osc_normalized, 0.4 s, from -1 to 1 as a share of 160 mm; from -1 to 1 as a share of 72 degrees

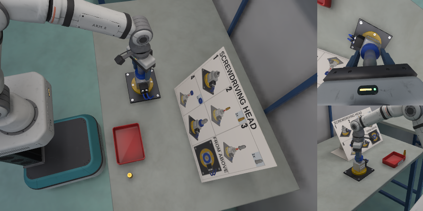R 604 24 119, -1 -1 -100, -47 88 0, 63. Camera 525 -422 806, 14 38 -92, 96 -26 4

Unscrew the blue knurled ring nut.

[0.001, 0.000, 0.004, 0.000, 0.001, -0.118, 0.28]
